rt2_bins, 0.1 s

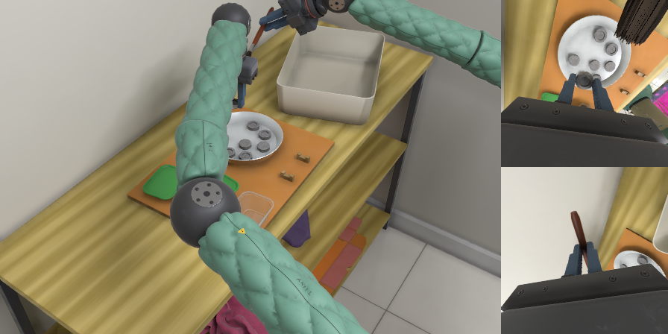R 1050 -256 260, 73 44 -52, -33 -43 -84, 11. L 968 -77 149, 0 0 -100, -88 -47 0, 32. Camera 72 632 972, 56 -48 -67, -65 -76 0

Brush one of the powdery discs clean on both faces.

0 121 142 128 127 128 128 254 123 134 141 128 128 128 194
